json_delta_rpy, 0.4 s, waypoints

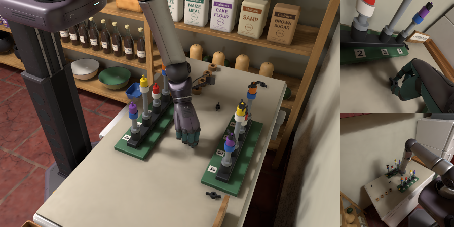R 604 -59 28, 2 -2 -100, 68 -73 3, 3, tips 15 34 124, 16 61 125, 6 43 72, -10 40 63, -21 40 57. Base. Camera 870 -681 739, -36 66 -66, 88 48 0

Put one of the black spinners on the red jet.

{"arm": {"position": {"x": -6.2, "y": 2.6, "z": 61.6}, "rotation": {"roll": -0.1, "pitch": 0.1, "yaw": 11.1}, "grip": 0.00, "thumb": {"thumb_x": 0.7, "thumb_y": 8.6, "thumb_z": -2.9}, "index": {"index_x": 1.2, "index_y": -8.5, "index_z": -2.5}, "middle": {"middle_x": 0.0, "middle_y": 0.1, "middle_z": -4.5}, "ring": {"ring_x": 0.0, "ring_y": 0.0, "ring_z": -4.6}, "little": {"little_x": 1.1, "little_y": 1.2, "little_z": -2.9}}, "base": {"forward": -0.2, "left": 0.0, "turn_left": 0.0}}
